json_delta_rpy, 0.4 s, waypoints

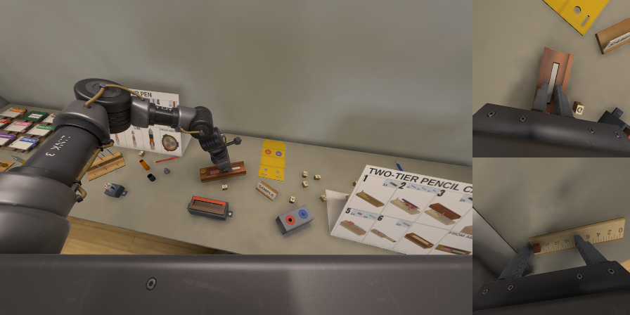R 161 -845 22, 0 0 -100, -55 -83 0, 88. L 513 31 48, 5 -28 -96, -98 -21 1, 15. Base. Head 0 54. Camera 124 -1 661, 59 0 -81, 0 -100 0

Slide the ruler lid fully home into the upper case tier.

{"right": {"position": {"x": 0.1, "y": -0.3, "z": -3.3}, "rotation": {"roll": 0.1, "pitch": 0.0, "yaw": 0.0}, "grip": 0.39}, "left": {"position": {"x": -0.1, "y": 0.1, "z": 0.0}, "rotation": {"roll": -0.1, "pitch": -0.1, "yaw": 0.0}}, "head": {"pan": 0.0, "tilt": -0.1}}
